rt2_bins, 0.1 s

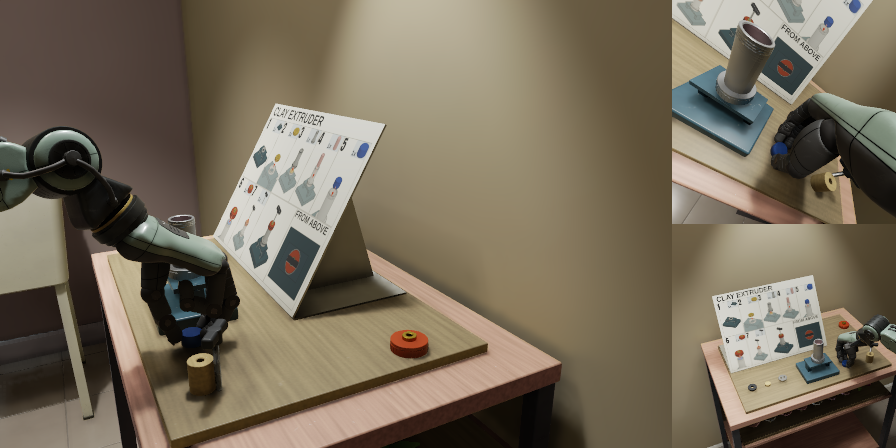R 451 253 41, 0 0 -100, 96 28 0, 19, tips 20 35 149, 31 72 150, 9 73 150, -13 49 71. Camera 544 -419 376, 14 95 -29, 99 -15 -1

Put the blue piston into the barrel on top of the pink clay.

0 128 128 141 128 128 128 245 128 128 128 128 128 128 128 128 128 128 129 126
